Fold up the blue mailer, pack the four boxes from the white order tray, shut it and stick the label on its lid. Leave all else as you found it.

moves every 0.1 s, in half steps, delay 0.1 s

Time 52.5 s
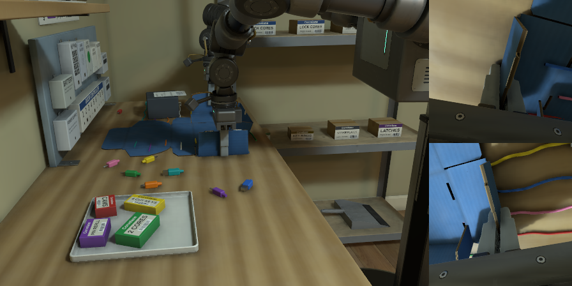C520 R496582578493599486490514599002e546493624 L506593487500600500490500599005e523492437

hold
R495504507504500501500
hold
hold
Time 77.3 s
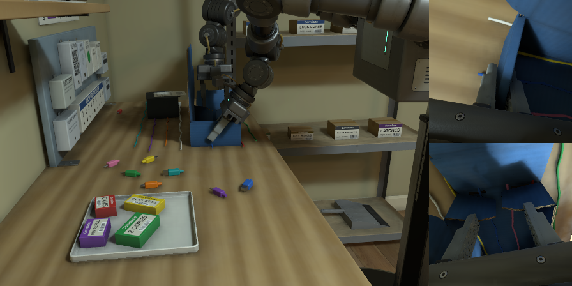C520 R501577556501598482600501510060e539493612 L496588505439579497493499600012e526493464

L488540487496494511500
L488540487
hold
R494504500500500500500 L494504500500500500500
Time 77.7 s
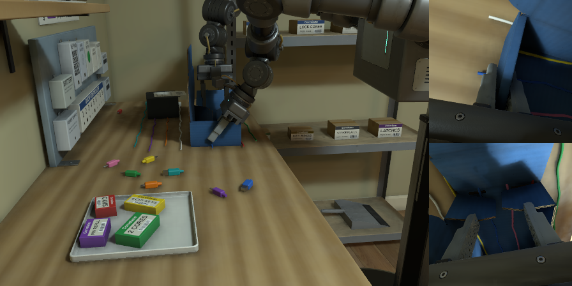C520 R501577556501598482600501510060e539493612 L497588505440580497492498600012e526493464

hold
hold
hold
hold
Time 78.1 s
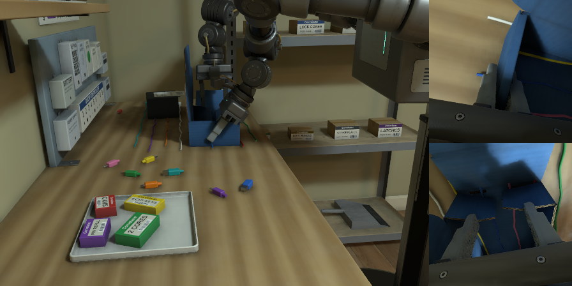C520 R500577556501598482600501510061e539493612 L496588506440580498493498600011e526492463

R500512500 L498502499497498501510
R500516500501500498500 L494500498498500499509
R500516500 L475496499496506492500
L455496501495512485494
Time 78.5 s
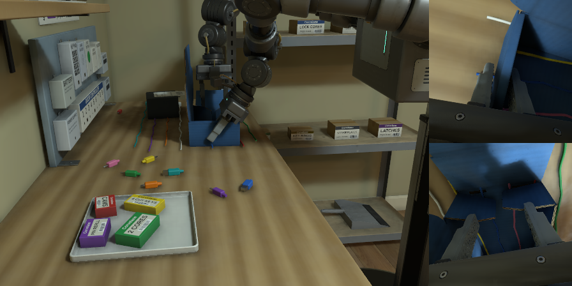C520 R500577556501598482600501510061e539493612 L496588506441581498494498600020e526492463

L458500498
L479504499498504493500
R501516503
hold
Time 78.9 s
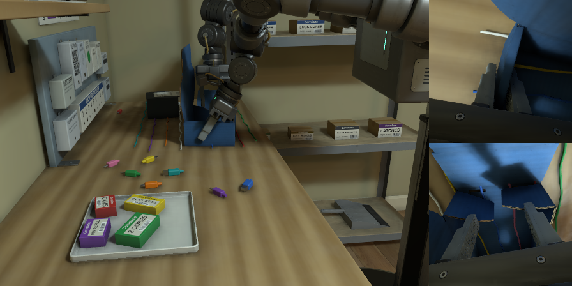C520 R500578556501598482600501509061e539493612 L490588506447585499499501600014e525492458

hold
L498502499500500500493
L498502499500500500494
hold
hold
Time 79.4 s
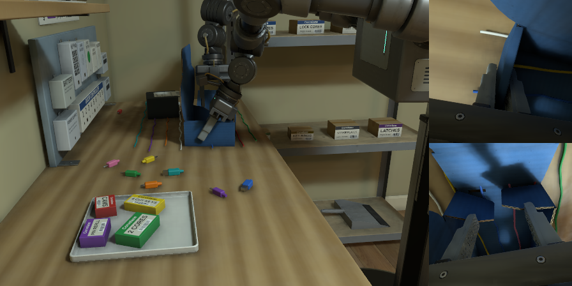C520 R500578556501598482600501509061e539493612 L490588506447585500500500600011e525492458

L496504499496496505500
L496508499496496511497
L496512499496496516500
L496520499498496518500
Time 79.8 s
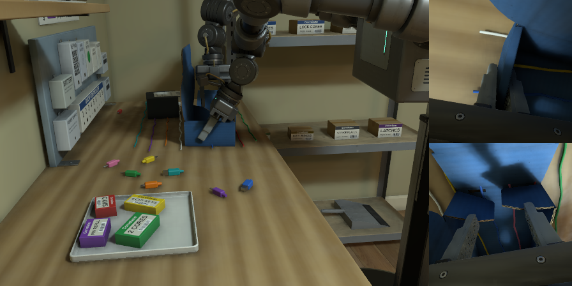C520 R500578556501598482600501510061e539493612 L490588506445583500501500600011e525492458

L498524499498496518500
L498528499
L498528499496496516509
hold
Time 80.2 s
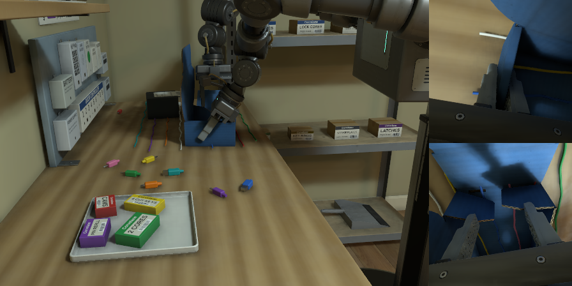C520 R500577556501598482600501510061e539493612 L490588506442581501501499600011e525493459

L498530499
L496536499496496516500
L496540499
L496542499498496518500
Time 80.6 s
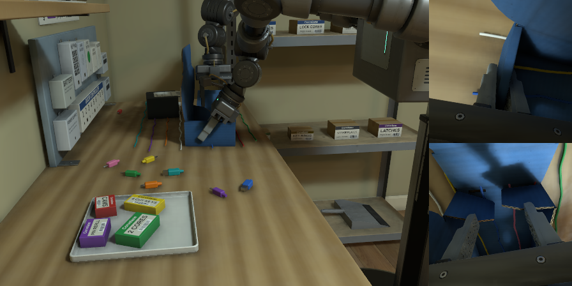C520 R500577556501598482600501510061e539493612 L490588506441581500500500600011e525493459

L496544499
hold
hold
R495504502 L495504502500500500500
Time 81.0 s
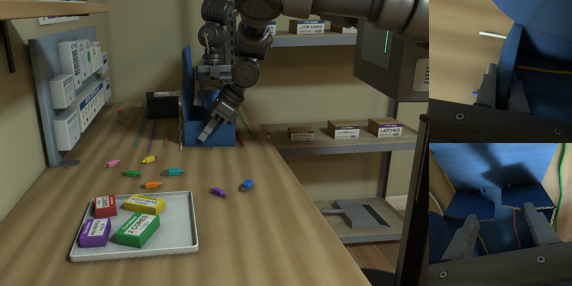C520 R500577556501598482600501510060e539493612 L490588506442581501501499600011e525493459

hold
R496504501500500500500
R500506500
hold
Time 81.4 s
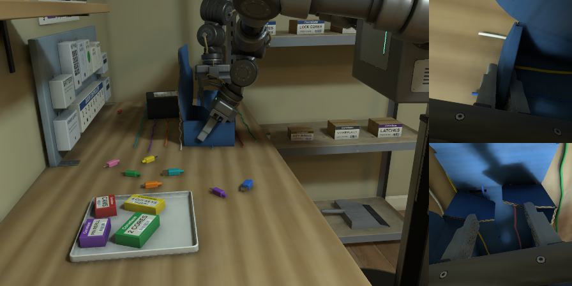C520 R499577556501598483600501510061e539493612 L490588506443582501501499600011e525493457

L497506501499498504492
R500490500
R500464500 L497504501
R498440499
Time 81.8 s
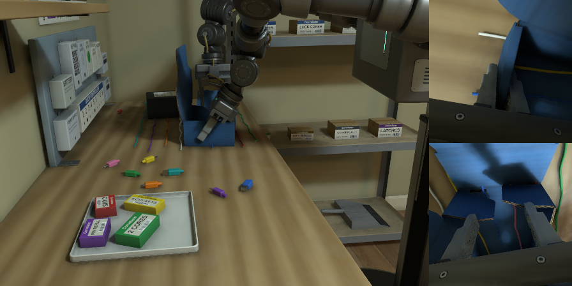C520 R499575556501598483600501510061e540491612 L490588506443582502501499600010e524492457

R500430500e511450498 L498504499499498504504
R499442508497484508500e517452511 L505504493499496504500
R495462519493458519497e528468536 L514504484499492504500
R493480531490436528500e535486555 L523504477497488503500
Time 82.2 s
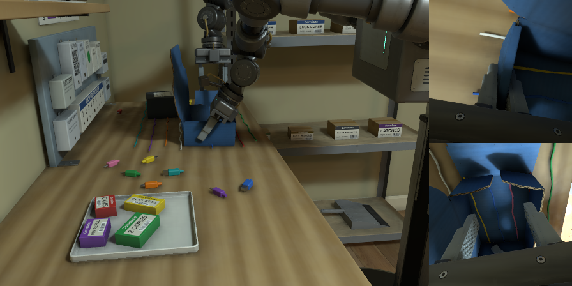C520 R499564557499598482599504516061e541484612 L490588505443582501499499600009e524492457

R496486535489430530500 L526506475497488503500
R496486535488428532500 L524506475499488504500
R493488536490430533497 L525506471499488502500
R491492542490430535500 L519508477499490502500
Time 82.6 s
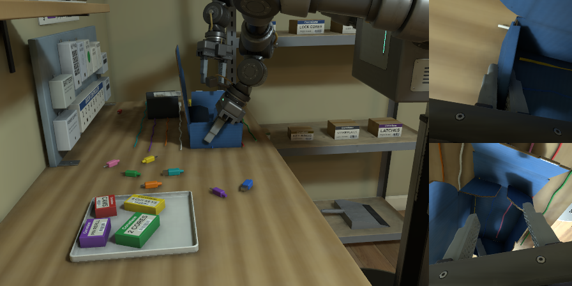C520 R498561564490595472577526558055e549482623 L495587501443582495491500600009e525492458

R489498549492430535500 L511510487
R486508561491432537500 L503512497
R482518568493432538500e544524554 L503516499
R482532572490434539500e543534552
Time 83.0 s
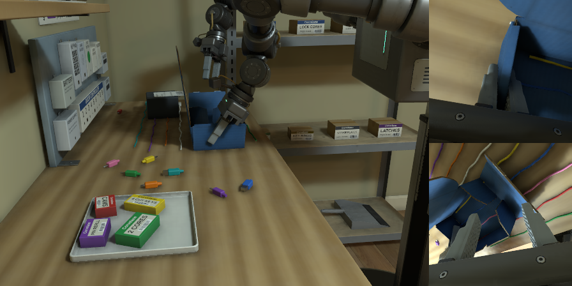C520 R496561576483589458529545584055e560487638 L496588498444583493487500599009e525492458

R481546570486438538500e537542545 L503516499
R486570557481456529500
R490590533475476516500
R497580514479490505500
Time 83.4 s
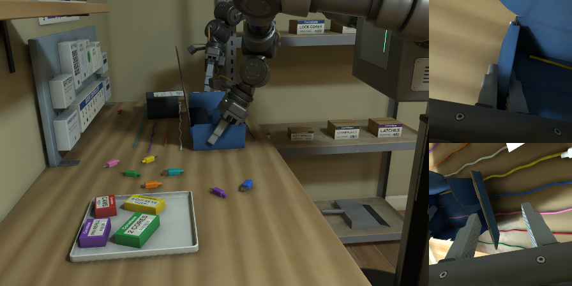C520 R493571587481581444493555583055e565494644 L496588498444582493487500599009e525492458

R499544502487498500500
hold
hold
hold
